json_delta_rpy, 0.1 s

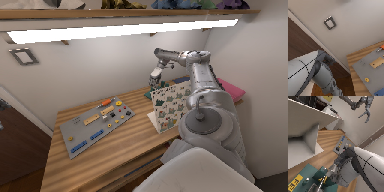R 552 -621 160, 0 0 -100, 0 100 0, 21, tips 16 32 134, 25 69 135, 6 70 135, -12 74 131. L 635 150 361, 0 0 -100, -100 0 0, 104, tips 9 10 133, 25 -112 135, 6 -113 135, -11 -113 131. Base. Head -44 41. Camera 117 -61 652, 54 -52 -66, -70 -72 0

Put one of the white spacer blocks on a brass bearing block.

{"right": {"position": {"x": -0.4, "y": -0.2, "z": -1.8}, "rotation": {"roll": 0.4, "pitch": 0.0, "yaw": 0.0}, "grip": 0.06}}
